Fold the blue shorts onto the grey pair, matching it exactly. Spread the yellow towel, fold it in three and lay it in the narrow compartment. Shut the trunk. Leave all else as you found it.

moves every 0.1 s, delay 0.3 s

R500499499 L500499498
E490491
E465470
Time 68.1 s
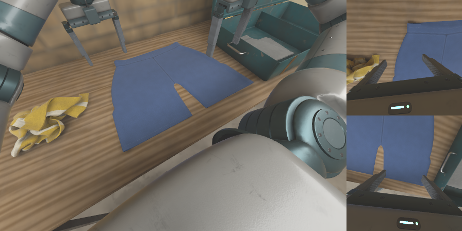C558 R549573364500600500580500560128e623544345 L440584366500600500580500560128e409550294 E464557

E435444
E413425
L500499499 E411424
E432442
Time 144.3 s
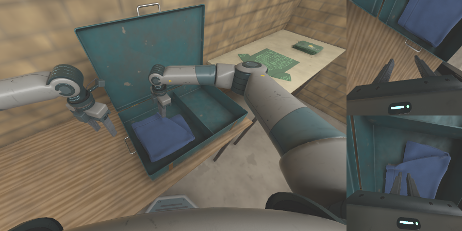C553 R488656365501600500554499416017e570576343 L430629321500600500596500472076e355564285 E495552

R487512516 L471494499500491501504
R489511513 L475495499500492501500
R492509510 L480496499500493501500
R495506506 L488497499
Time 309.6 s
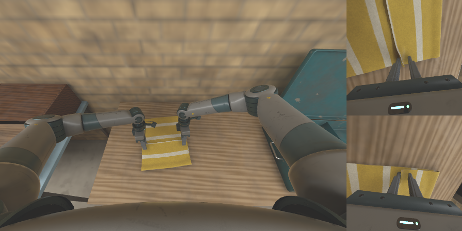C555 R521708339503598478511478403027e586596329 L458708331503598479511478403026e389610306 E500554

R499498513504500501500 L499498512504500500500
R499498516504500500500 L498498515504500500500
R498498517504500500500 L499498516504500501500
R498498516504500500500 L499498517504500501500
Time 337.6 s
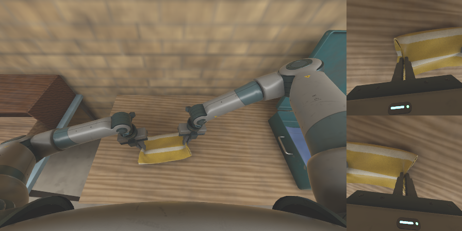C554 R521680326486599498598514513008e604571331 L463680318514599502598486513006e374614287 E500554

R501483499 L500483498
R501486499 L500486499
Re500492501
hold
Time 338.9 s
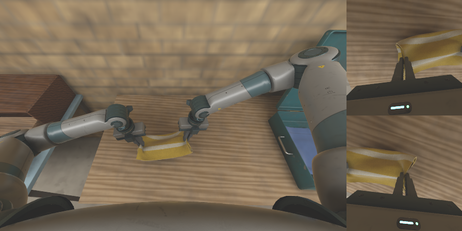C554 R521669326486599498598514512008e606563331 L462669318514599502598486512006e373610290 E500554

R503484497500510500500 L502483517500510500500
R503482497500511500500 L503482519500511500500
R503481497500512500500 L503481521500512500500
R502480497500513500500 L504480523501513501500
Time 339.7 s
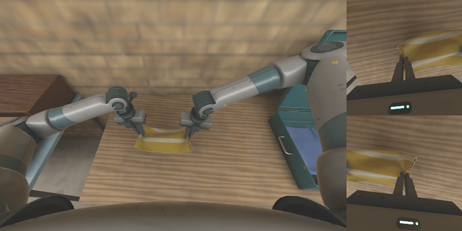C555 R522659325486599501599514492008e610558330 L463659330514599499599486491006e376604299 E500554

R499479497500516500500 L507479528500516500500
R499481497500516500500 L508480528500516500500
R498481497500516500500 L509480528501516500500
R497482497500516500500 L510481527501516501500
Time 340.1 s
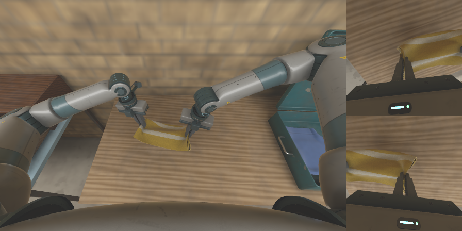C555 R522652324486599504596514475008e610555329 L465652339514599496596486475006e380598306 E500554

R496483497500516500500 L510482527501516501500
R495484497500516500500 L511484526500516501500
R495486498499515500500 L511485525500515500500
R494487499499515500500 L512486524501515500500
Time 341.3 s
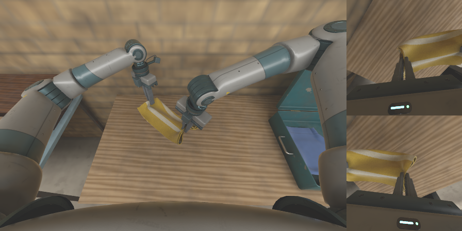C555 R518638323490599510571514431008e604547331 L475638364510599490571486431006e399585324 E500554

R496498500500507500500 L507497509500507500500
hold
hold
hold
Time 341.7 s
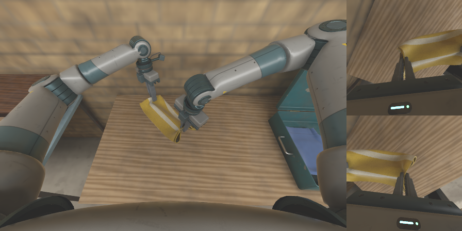C555 R516637324491599511562514423008e601548333 L479637370509599489562486423006e405583328 E500554

L500499499
hold
hold
R500497499 L500497499
R500490499e500492500 L500490499e502491501
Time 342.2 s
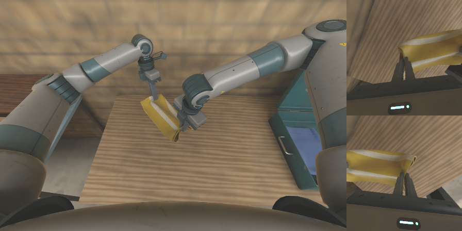C555 R515637324491599511560514422008e601548333 L479637371509599488560485422006e406583328 E500554

R500481499e500483500 L500480499e502482501
R500472498e501475500 L500471499e502474501
R501468498e501472500 L500468498e503471501
R501468498e501471500 L500468499e503471501
R501473499e501473500 L500472499e503472501
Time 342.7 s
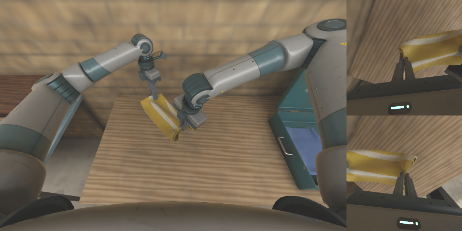C555 R515636324491599511560514422008e601547332 L479636371509599488560485422006e406583328 E500554

R500481499e500481500 L500481499e503479500
L500491499
hold
hold
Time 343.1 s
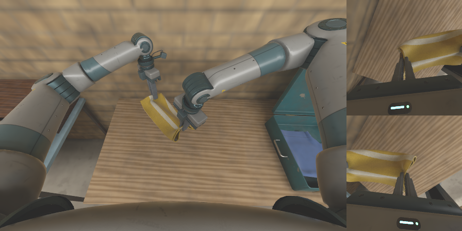C555 R515636324491599511560514422008e601547333 L479635371509599489560485422006e406583328 E500554

hold
hold
R501499498
hold
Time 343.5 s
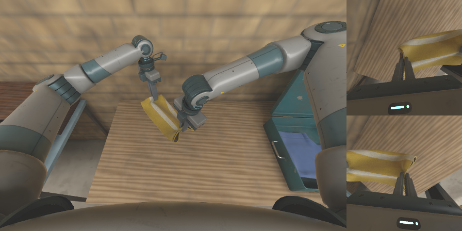C555 R515637324491599511560514421008e601548333 L479638371509599488560485422006e406584328 E500554

B500499499
B500493494
B500483486
B500471477
B500461469
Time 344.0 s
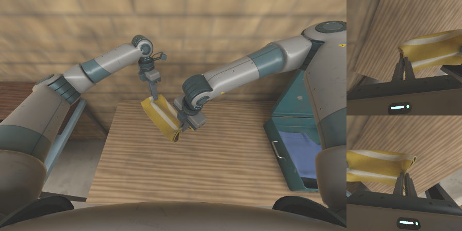C555 R515637324491599511560514422008e601548333 L479637371509599489560485422006e406584328 E500554

B500452461
B500445455
B500439450
B499435447
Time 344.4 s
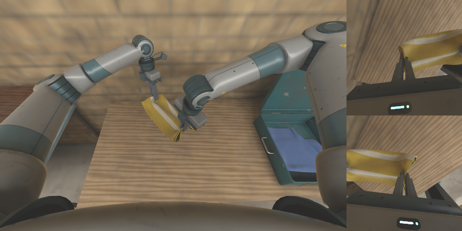C555 R517637324492599511560514421008e604548332 L481637371510599488560485422006e409584328 E500554

B498432444
B498430442
B499430442
B499432443
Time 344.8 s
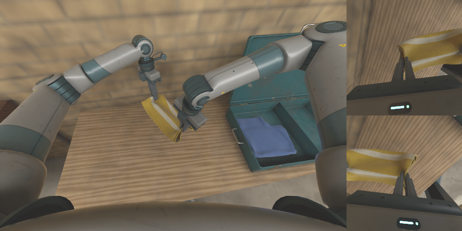C555 R516637323491599511560514422008e601548332 L480637370509599488560485422006e406584327 E500554

B499435446
B499440451
B499447457
B499455463
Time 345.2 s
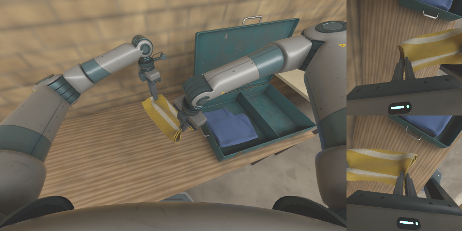C555 R515637323491599511560514422008e606548330 L479637370509599488560485422006e411584329 E500554

L496499499501500500500 B500464470
L496499499 B501474478
B501484486
hold
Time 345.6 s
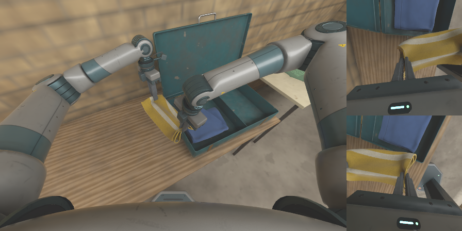C555 R515637324491599511560515422008e602548332 L479637370508599488560486422006e407584329 E500554

L497499499 B503495498
B509489498
B515480496
B521473494
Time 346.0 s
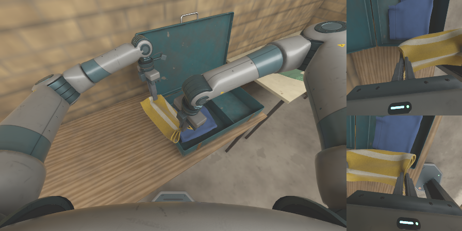C555 R514637324491599511560515422008e599548333 L478637371508599489561486422006e404584328 E500554

B526466491
B531460490
B535455489
B538451488
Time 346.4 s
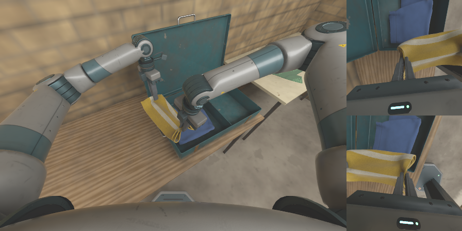C554 R516637325492599512560514422008e603548334 L480637371509599489560486422006e408584329 E500554

B540447487
B542444486
B543443485
B543442485
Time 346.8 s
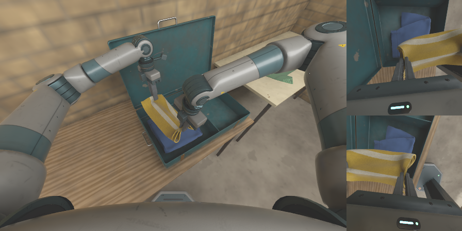C555 R515637324491599511560514422008e601548333 L480637371509599489560486422006e407584328 E500554

B543443486
B542445486
B540448487
B537452488
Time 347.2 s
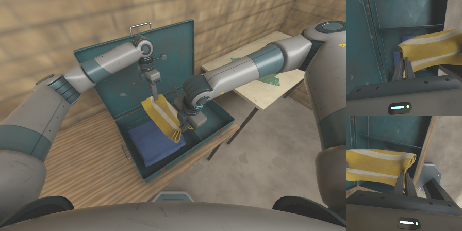C555 R515637324491599511560514422008e601548332 L479637371509599489560486422006e406584328 E500554

B533457489
B529462490
B524468492
B519475494
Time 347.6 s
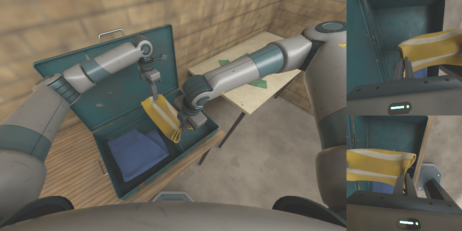C555 R515637323491599511560514422008e600548332 L479637370508599489561486422006e405584327 E500554

B513483495
B508490497
hold
hold
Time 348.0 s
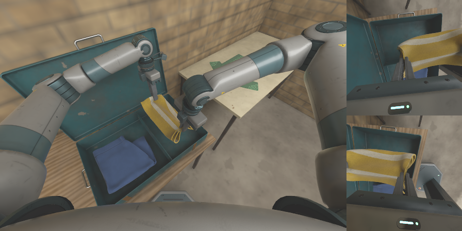C555 R515637323491599511560514422008e600548332 L479637370508599489561486422006e405583327 E500554

hold
hold
hold
hold
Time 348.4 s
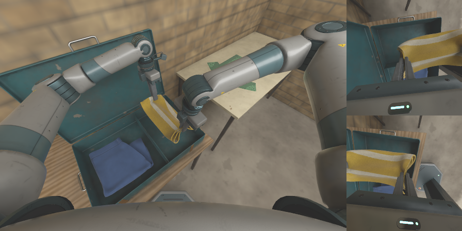C555 R515637323491599511560514422008e600548332 L479637370509599489561486422006e405584327 E500554

hold
hold
hold
R499501500 L499501500
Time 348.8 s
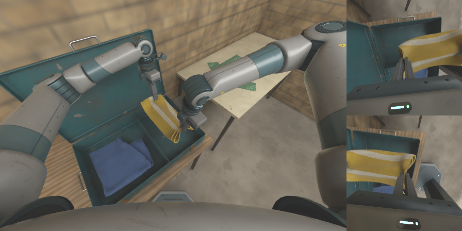C555 R515637324491599511560514422008e601548333 L479637371509599489560486422006e406584328 E500554

R499502501 L500503502
R499505503 L499505504
R499505504 L499505504501500501500
R499507504 L498506505
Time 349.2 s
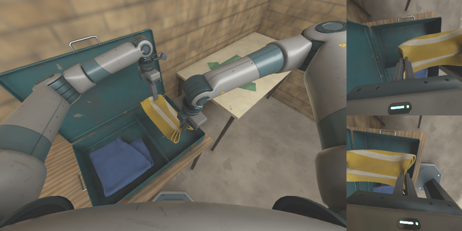C555 R515638324491599511560514422008e601549333 L479637371509599489561486422006e406584328 E500554

R498507505 L498507506502500501500
R498509505 L498509507502501501500
R498510506500501500500 L498510507502501501500
R498511507 L498511507502501501500
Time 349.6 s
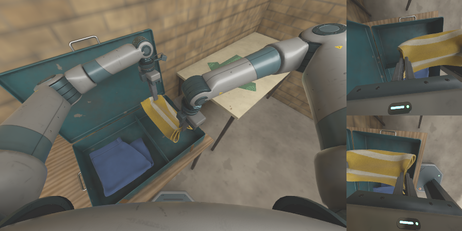C555 R515639325491599511560514422008e601550333 L479639372508599489561487422006e407584328 E500554

R498512508 L498511508502500501500
R498513508 L498512508502500502500
R498514508 L498513508
R498514508 L498515509502501502500
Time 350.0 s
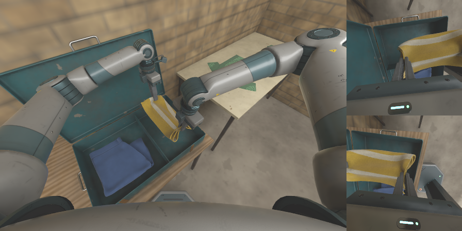C555 R514643328491599511560514421008e600553333 L478643375507599491560488421006e408585328 E500554

R497515508 L497516509503501501500
R497516508 L497516508503501502500
R497517508 L496516508503500502500
R497518508 L497517508
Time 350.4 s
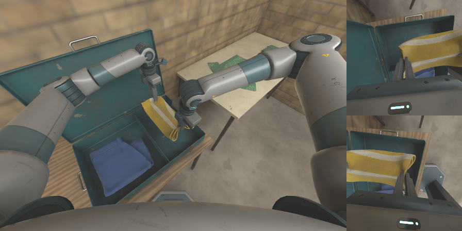C555 R513648331492599511560514421008e599556333 L478648378505600492561491421006e409587328 E500554

R497519508e495512501 L496518508503500501500
R497520508e494512501 L496520508
R497520507e493512501 L496520508503501502500
R496520507 L496521508
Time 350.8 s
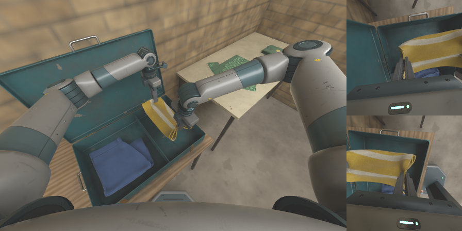C555 R512654334491599511560514421008e598560334 L477654381504600495560494421006e411589328 E500554

R496521507 L496521508
R497522507 L497522507502500501500
R497523505 L497522506503500501500
R498523504 L497523504503500502500
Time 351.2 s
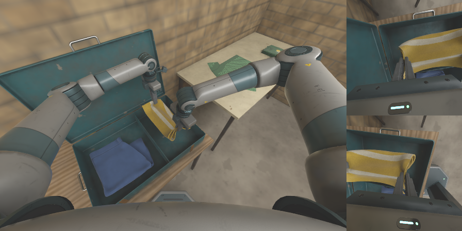C555 R511661337492599511560514421008e596564334 L475661384502600497560496420006e412592327 E500554

R499523502 L498522502
R500522500 L499522501
R500523498 L500522499
R501522498 L501523498
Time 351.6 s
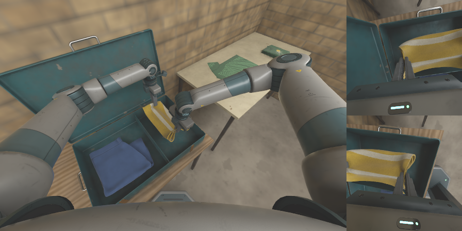C555 R510670340492599511560514421008e594571334 L474670387501600499560499420006e414596326 E500554

R501523497 L501522498
R502522498 L501522498
R502521497e496513498 L501521497
R502520496 L502520497
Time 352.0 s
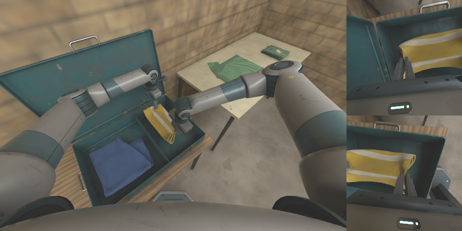C555 R510677340491599511560514421008e593576333 L474677387500600499560499420006e416599325 E500554

R503519496 L502519496e507507499
R504519494 L503519495
R504518494 L503518494
R504517494 L504517494
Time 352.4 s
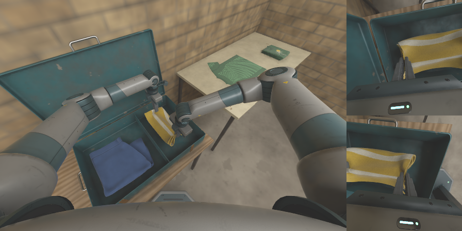C555 R510684340491599511560514421008e592580332 L475684386500600499560499420006e418602324 E500554

R504517494 L504516494
R504516494 L504515495
R504514494 L503514494
R504513494 L503513494
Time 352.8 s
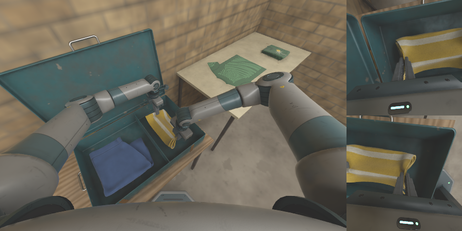C555 R511691338491599511560514421008e592585331 L476691385500600499560499420006e419605323 E500554

R504512494 L503512494
R504511494 L503511495
R503510495 L503510496
R503509495 L503509496
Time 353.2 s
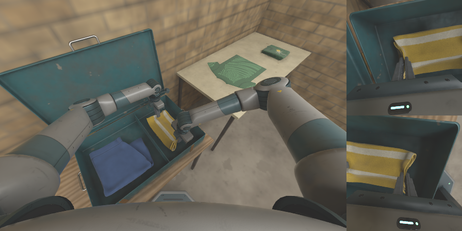C555 R512696336491599511560514421008e593589330 L477696383500600499560499420006e421607322 E500554

R503508496 L503508496
R503507496 L502506496
R502505496 L502505496
R501503497 L501503497
